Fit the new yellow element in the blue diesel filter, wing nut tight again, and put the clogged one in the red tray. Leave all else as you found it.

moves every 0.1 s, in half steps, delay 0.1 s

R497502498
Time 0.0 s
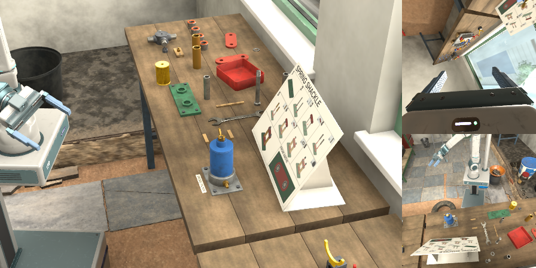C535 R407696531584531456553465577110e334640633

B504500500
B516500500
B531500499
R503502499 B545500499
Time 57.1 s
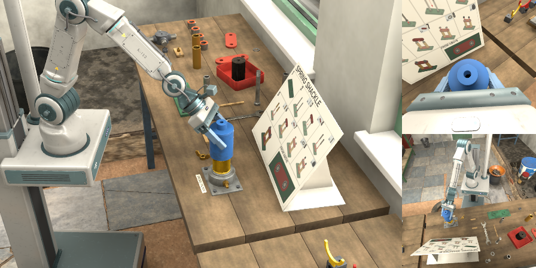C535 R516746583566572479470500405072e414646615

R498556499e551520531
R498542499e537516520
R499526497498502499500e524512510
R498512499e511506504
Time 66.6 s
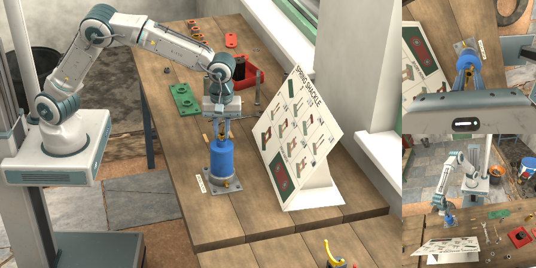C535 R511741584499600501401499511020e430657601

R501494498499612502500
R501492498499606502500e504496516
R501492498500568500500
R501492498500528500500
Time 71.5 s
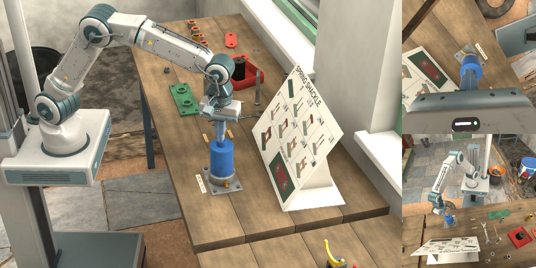C535 R509739577500600500404500529000e430657601

R481500563499482502500
R514500569499482502500e504498512
R546500551502482501500e531518500
R564500525502482501500e549532492
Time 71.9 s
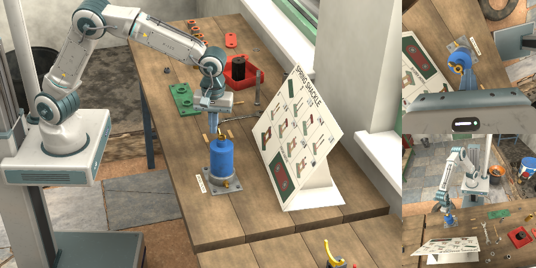C535 R508739590499600500401499515000e427654604

R564502490500482500500e552540483
R554502460500482500500e544538473
R522500436501482498500
R491500429501482498500
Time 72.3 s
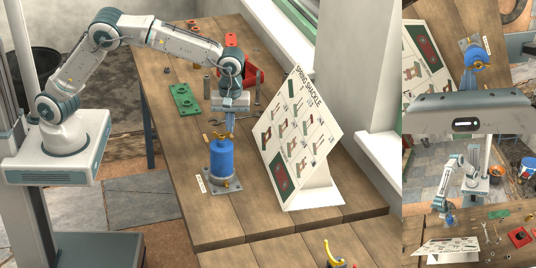C535 R519739586498600500400498503000e434660601

R457500446500484500500
R439500470500484500500
R435500508498482499500
R442500538498482499500
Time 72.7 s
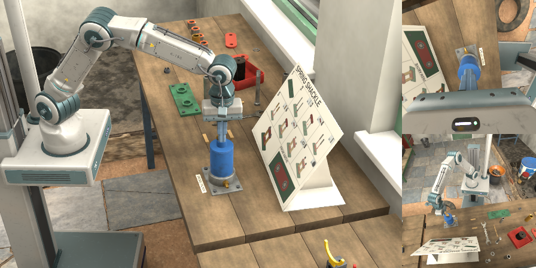C535 R508739577499600500401499489000e427656598

R472500562499482502500
R503500569501482503500
R537500555502482501500
R558500532500482500500
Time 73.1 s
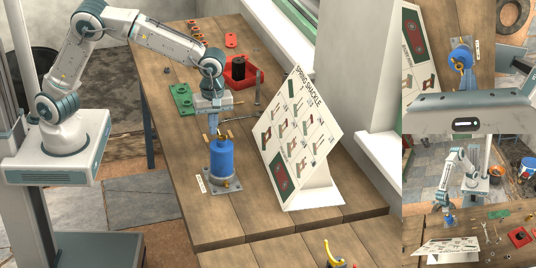C535 R507739590499600500403499476000e426654603

R567502498500482500500
R561502469500482500500e549542469
R533502441501482498500
R501500428501484498500
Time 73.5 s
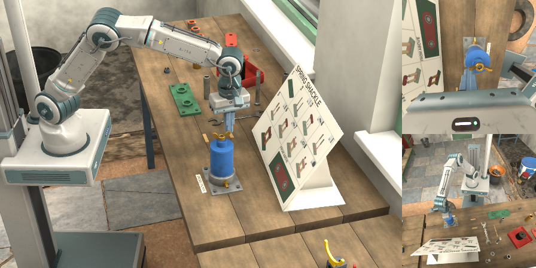C535 R518739587498600500406498465000e434660600

R468500441500484500500
R444500464500482500500
R432500497498482499500
R437500527498482499500
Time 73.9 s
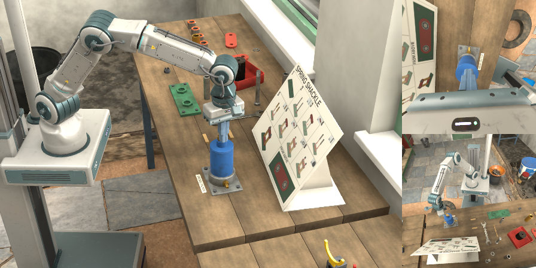C535 R511740577499600500412499453000e430659595

R463500557500482500500
R496500570502482501500
R529500560502482501500
R553500539500482500500
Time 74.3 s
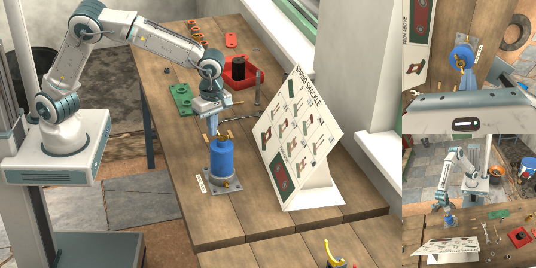C535 R505740588499600500418499442000e423653599

R567502510500482500500
R564502478500482500500
R541502448500484500500e533538464
R511500432500484500500
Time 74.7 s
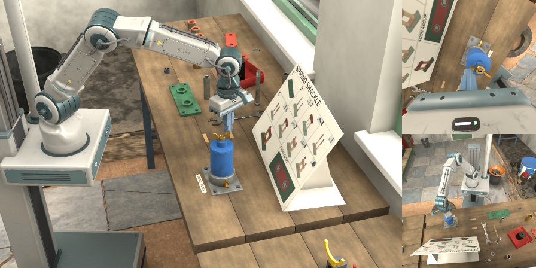C535 R518740586499600500428499431000e434662596

R475500436500482500500
R450500456500482500500
R441500486498482499500
R445498509500484500500
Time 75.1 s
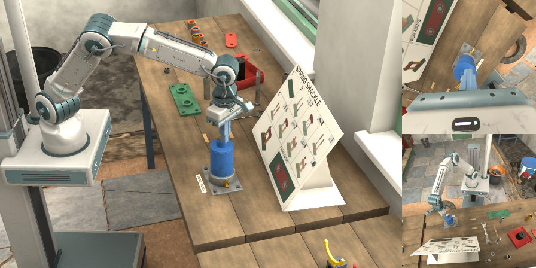C535 R512740577499600500436499423000e430661592

R462500524500486500500
R479500523500488500500
R492500514
hold
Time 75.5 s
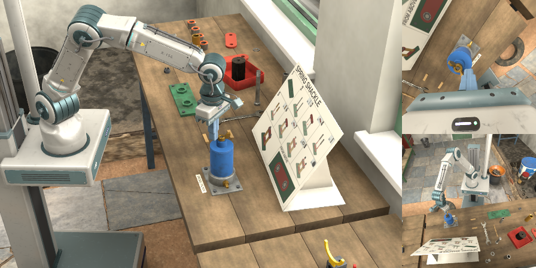C535 R505740581500600500444500417000e423655594

hold
R501480498
R505466499
R516470508500496500500
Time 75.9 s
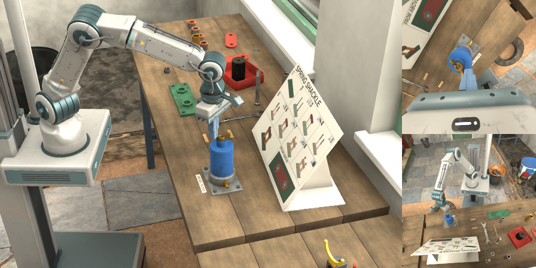C535 R506738581500600500444499417000e423655595

R526490515500494500540
R527504516500492500540
R523512512500492500531
R512524507502492501500
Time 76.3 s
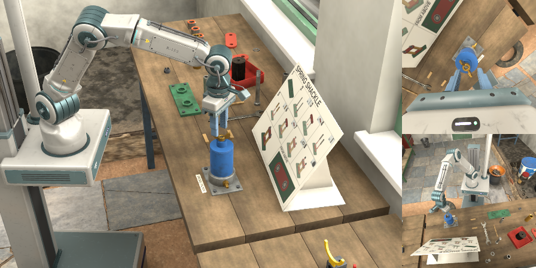C535 R510736583500600500448499415044e425656595

R505534503502494501500
R500532500
R498522499
R500510500
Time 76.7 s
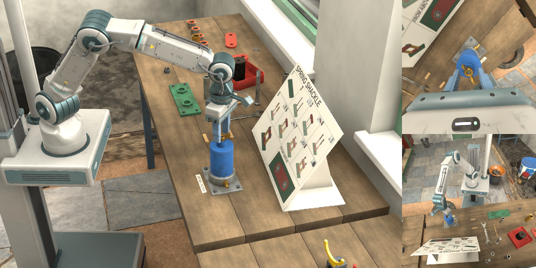C535 R511742584499600500451500413044e428659594

hold
hold
R498500499500500500460
R498500499500500500460
R500500500500500500462
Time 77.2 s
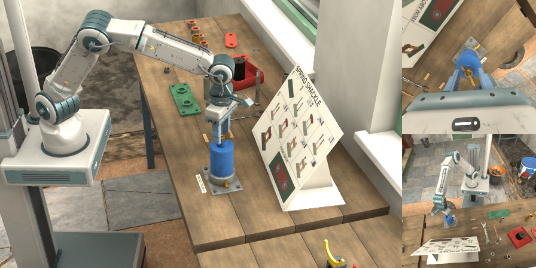C535 R511743584499600500451500413038e429659594

hold
hold
hold
R498500499498524499500
R499500497498548499500
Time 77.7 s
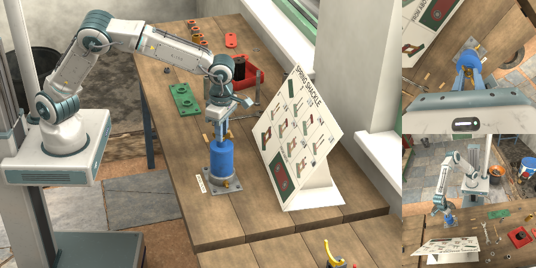C535 R512743584499600501451500413020e429659594

R499500497500556500500
R498500499500552500500e501500505
R498500499500550500500
R498500499500550500500
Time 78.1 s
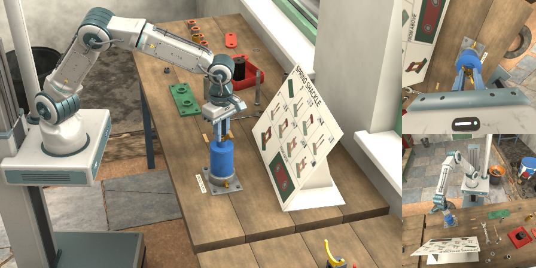C535 R511743584500600500421500439020e429658596

R498500499500550500500
R499500497500552500500
R499500497500554500500
R498500499499552502500
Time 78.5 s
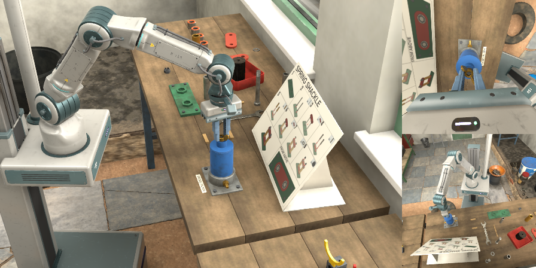C535 R512743584500600500406500465021e429658598

R500500500500540500500
R500500500500528500500
R500500500500498500500
hold
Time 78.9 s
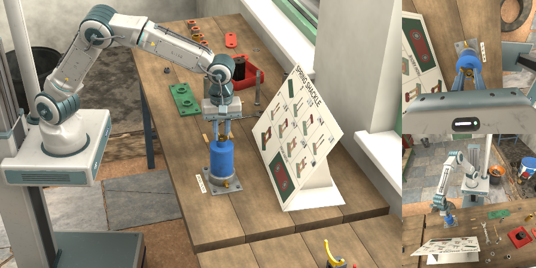C535 R511743584499600500401499490021e430658600

hold
hold
hold
R498500499500500500529
hold
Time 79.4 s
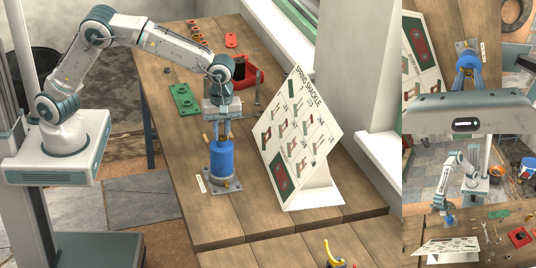C535 R511743584499600500401499486021e430658600

hold
hold
R502498501
R500478500
R500454500500500500503
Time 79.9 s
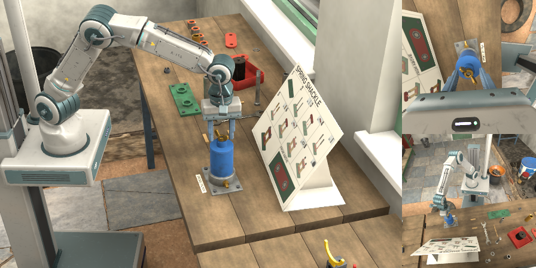C535 R511743584499600500401499486050e430657600

R495430501498500496500
R488420504498500492512
R476424509494500483500
R463438511491500472509
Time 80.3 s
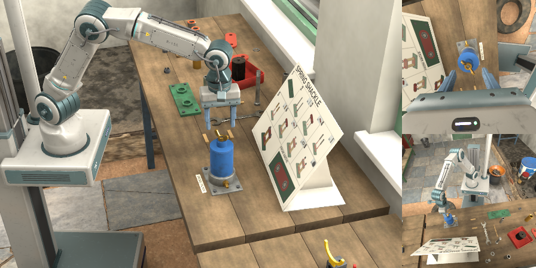C535 R510730584502600499401502486062e425654602

R455452513489500468500
R454462514490500466506
R460472513491500469500
R463476511492500474503
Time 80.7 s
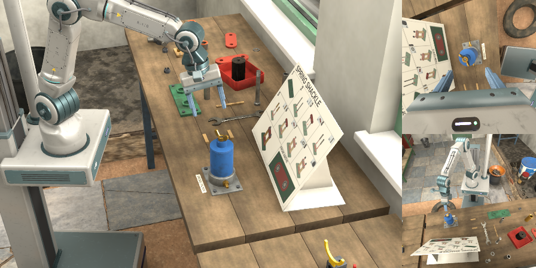C535 R502719587524597492404523485077e405644612

R472480509493500480500
R481486505497500486500
R492492502497500493500
R497498501
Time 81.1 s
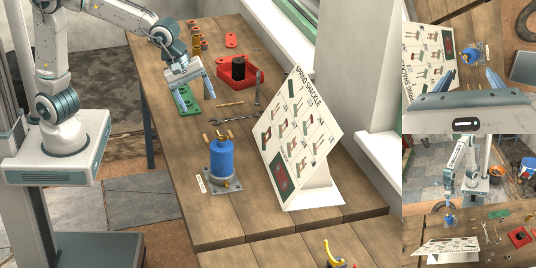C535 R496715589539591488408537484080e391640621

R500502500500500500500
R500500500
hold
hold
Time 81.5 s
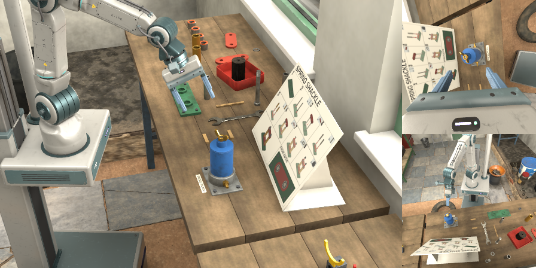C535 R495715589540591487409538484080e391640622

hold
hold
hold
hold
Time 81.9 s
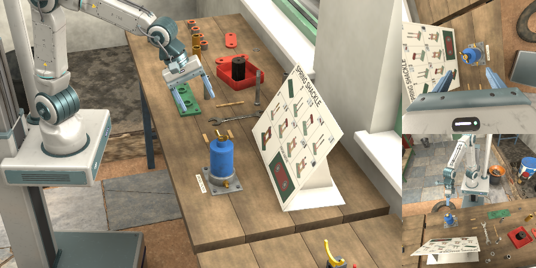C535 R495715589540591487409538484080e391640621

hold
hold
hold
hold
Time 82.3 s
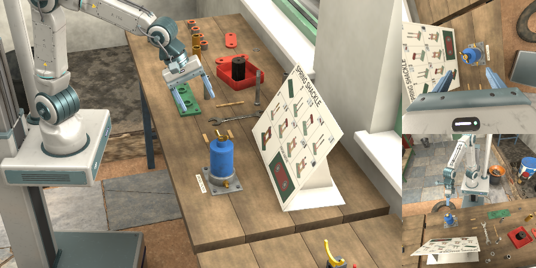C535 R495715589540591487409538484080e391640621

done
